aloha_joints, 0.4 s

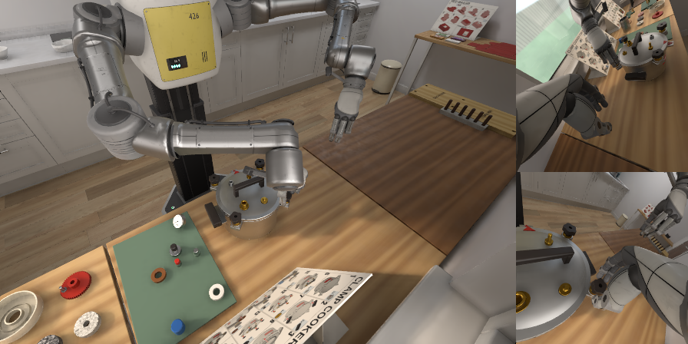R joints 71 27 -65 71 108 -72 -67, 660 7 157, 1 0 -100, -44 90 0, 36, tips 14 24 134, 25 76 136, 7 77 135, -11 43 71. L joints 71 80 -82 118 89 -35 -2, 603 271 232, 0 0 -100, -57 82 0, 32, tips 15 -27 135, 26 -74 136, 7 -75 136, -11 -43 71. Torso joints 802. Base. Camera 956 -342 703, -55 44 -71, 61 79 2
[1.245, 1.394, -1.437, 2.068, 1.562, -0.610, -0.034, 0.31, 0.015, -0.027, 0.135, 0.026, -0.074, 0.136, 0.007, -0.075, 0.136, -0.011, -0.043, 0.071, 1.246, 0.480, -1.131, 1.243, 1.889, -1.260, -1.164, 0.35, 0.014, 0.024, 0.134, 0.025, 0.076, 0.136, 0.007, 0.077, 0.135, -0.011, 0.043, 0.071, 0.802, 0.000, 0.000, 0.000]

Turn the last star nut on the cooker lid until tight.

[1.246, 1.394, -1.437, 2.070, 1.559, -0.610, -0.031, 0.30, 0.014, -0.027, 0.134, 0.026, -0.074, 0.136, 0.007, -0.075, 0.135, -0.011, -0.043, 0.071, 1.282, 0.388, -1.105, 1.069, 1.935, -1.457, -1.438, 0.14, 0.015, 0.031, 0.133, 0.025, 0.070, 0.135, 0.007, 0.068, 0.135, -0.011, 0.043, 0.071, 0.802, 0.000, 0.000, 0.000]
